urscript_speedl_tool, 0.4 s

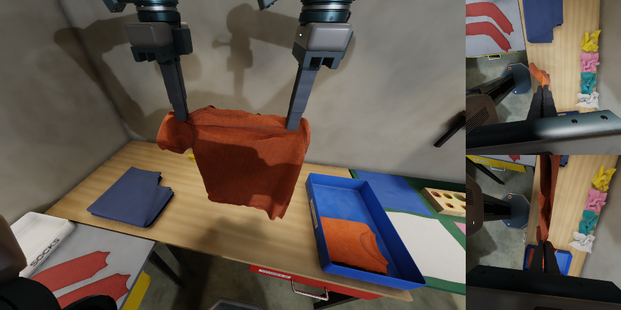R 129 167 302, -1 100 0, 17 0 98, 4. L -120 167 342, 1 100 0, 17 0 99, 3. Base. Camera 676, 0 65 76, 100 0 0

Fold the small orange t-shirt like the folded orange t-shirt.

speedl(in_tool([-0.001, -0.091, 0.021, 0.26, -0.09, 0.44]), a=5) # right
rq_move(249) # right
speedl(in_tool([0.002, -0.092, 0.021, 0.28, -0.02, 0.00]), a=5) # left
rq_move(255) # left
set_base([0.000, 0.000, 0.000])
